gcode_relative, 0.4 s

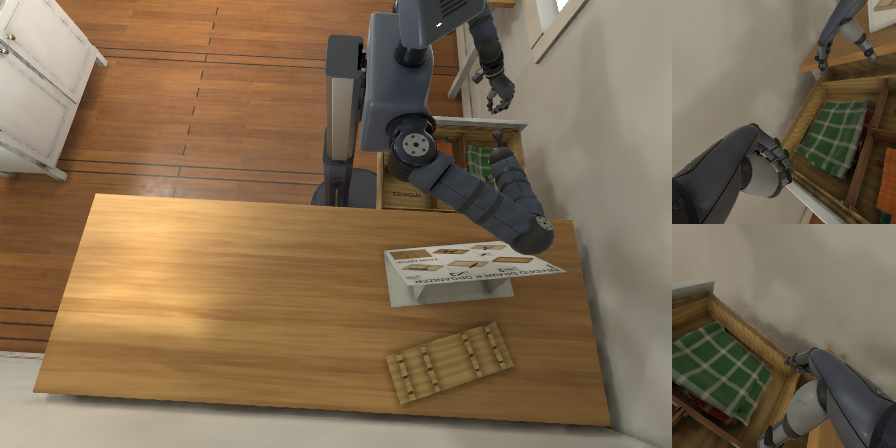R 481 -102 190, -1 4 -100, 100 9 0, 96, tips 15 -12 123, 21 105 124, 4 106 126, -12 107 122, -28 104 102. L 465 184 219, 8 -7 -99, -83 55 -10, 0, tips 15 -40 123, 21 -55 125, 4 -55 125, -13 -57 122, -27 -59 109. Base. Camera -101 -630 1202, -1 30 -95, 100 6 1

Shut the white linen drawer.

T1 G91 G1 X10.8 Y-9.6 Z29.6 A-0.7 B-2.5 C0.0 S96.0
T2 G91 G1 X-6.1 Y38.1 Z11.1 A-1.9 B-2.9 C-11.2 S3.5
T2 M100 (thumb) -0.1 5.8 1.9
T2 M100 (index) 0.5 -2.8 0.8
T2 M100 (middle) 0.0 -1.3 0.8
